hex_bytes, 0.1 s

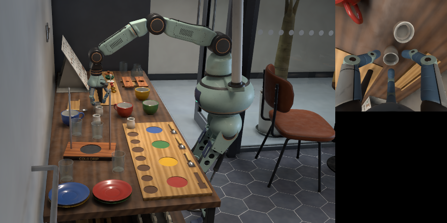R -340 777 2049, 1 100 0, -98 1 -21, 55, tips 0 -35 146, 30 18 146, -31 18 146. Base. Camera 834, 2 37 93, 100 -5 0

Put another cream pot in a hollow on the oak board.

8017FF859800800800A588008418007C67D980183A7DF800800800800
